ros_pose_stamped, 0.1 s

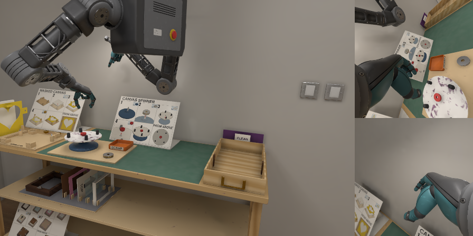R 516 -250 481, 52 5 -85, 50 -83 25, 48, tips 15 3 124, 15 90 125, 6 44 74, -10 40 66. L 408 36 258, 23 -21 -95, 46 88 -8, 45, tips 15 -17 124, 24 -77 125, 6 -77 125, -10 -40 66. Base. Camera -755 867 533, 54 -81 -23, -82 -57 5
right_pose: {position: {x: 0.5156, y: -0.2500, z: 0.4812}, orientation: {x: 0.919, y: 0.288, z: 0.265, w: 0.053}}
right_gripper: {position: 0.0482}
right_thumb: {thumb_x: 0.0153, thumb_y: 0.0035, thumb_z: 0.1242}
right_index: {index_x: 0.0148, index_y: 0.0899, index_z: 0.1254}
right_middle: {middle_x: 0.0059, middle_y: 0.0435, middle_z: 0.0738}
right_ring: {ring_x: -0.0101, ring_y: 0.0402, ring_z: 0.0661}
left_pose: {position: {x: 0.4085, y: 0.0358, z: 0.2583}, orientation: {x: 0.229, y: 0.960, z: -0.077, w: 0.140}}
left_gripper: {position: 0.0454}
left_thumb: {thumb_x: 0.0150, thumb_y: -0.0170, thumb_z: 0.1240}
left_index: {index_x: 0.0236, index_y: -0.0774, index_z: 0.1252}
left_middle: {middle_x: 0.0063, middle_y: -0.0775, middle_z: 0.1251}
left_ring: {ring_x: -0.0098, ring_y: -0.0401, ring_z: 0.0665}
base: {forward: 0.0000, left: 0.0000, turn_left: 0.000}

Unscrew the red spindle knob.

right_pose: {position: {x: 0.5149, y: -0.2493, z: 0.4806}, orientation: {x: 0.919, y: 0.288, z: 0.265, w: 0.053}}
right_thumb: {thumb_x: 0.0151, thumb_y: 0.0035, thumb_z: 0.1248}
right_index: {index_x: 0.0154, index_y: 0.0899, index_z: 0.1257}
right_middle: {middle_x: 0.0059, middle_y: 0.0436, middle_z: 0.0739}
right_ring: {ring_x: -0.0101, ring_y: 0.0402, ring_z: 0.0658}
left_pose: {position: {x: 0.4076, y: 0.0367, z: 0.2581}, orientation: {x: 0.229, y: 0.960, z: -0.076, w: 0.140}}
left_gripper: {position: 0.0453}
left_thumb: {thumb_x: 0.0152, thumb_y: -0.0167, thumb_z: 0.1240}
left_index: {index_x: 0.0236, index_y: -0.0770, index_z: 0.1249}
left_middle: {middle_x: 0.0060, middle_y: -0.0770, middle_z: 0.1259}
left_ring: {ring_x: -0.0098, ring_y: -0.0401, ring_z: 0.0666}
base: {forward: 0.0078, left: 0.0029, turn_left: -0.003}
